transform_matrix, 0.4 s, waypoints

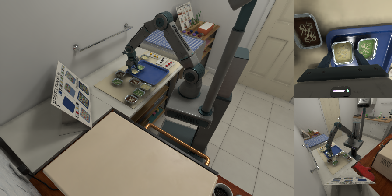R 567 -128 48, -3 -12 -99, -22 -97 13, 73. Base. Camera 26 967 872, 25 -68 -69, -93 -38 3
matrix: 0.975 -0.220 -0.031 0.567 -0.223 -0.967 -0.124 -0.128 -0.003 0.128 -0.992 0.048; gripper: 0.073
base: 0.000 0.000 0.000

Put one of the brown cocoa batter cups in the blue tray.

matrix: 0.974 -0.223 -0.035 0.564 -0.226 -0.964 -0.143 -0.138 -0.002 0.147 -0.989 0.048
